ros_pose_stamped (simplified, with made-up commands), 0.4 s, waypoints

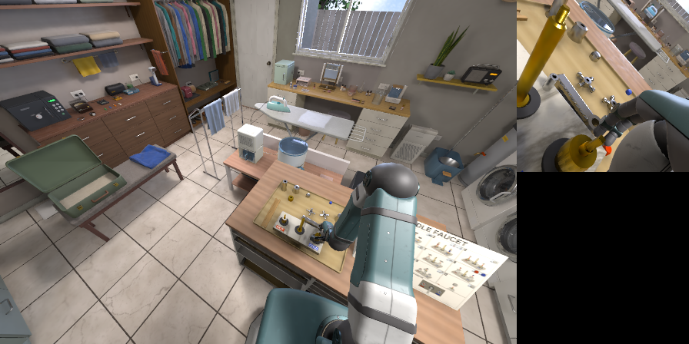R 489 11 76, 0 1 -100, 100 -2 0, 48, tips 15 15 124, 24 78 126, 7 78 125. Base. Camera 16 199 941, 66 22 -71, 32 -95 0
pose: {position: {x: 0.4886, y: 0.0111, z: 0.0762}, orientation: {x: -0.713, y: -0.701, z: -0.002, w: 0.002}}
gripper: {position: 0.0477}
thumb: {thumb_x: 0.0147, thumb_y: 0.0154, thumb_z: 0.1242}
index: {index_x: 0.0242, index_y: 0.0780, index_z: 0.1256}
middle: {middle_x: 0.0067, middle_y: 0.0781, middle_z: 0.1254}
base: {forward: 0.0000, left: 0.0000, turn_left: 0.000}

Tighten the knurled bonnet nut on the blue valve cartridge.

pose: {position: {x: 0.4927, y: 0.0368, z: 0.0758}, orientation: {x: -0.688, y: -0.725, z: 0.001, w: 0.002}}
gripper: {position: 0.0471}
thumb: {thumb_x: 0.0149, thumb_y: 0.0160, thumb_z: 0.1242}
index: {index_x: 0.0242, index_y: 0.0778, index_z: 0.1255}
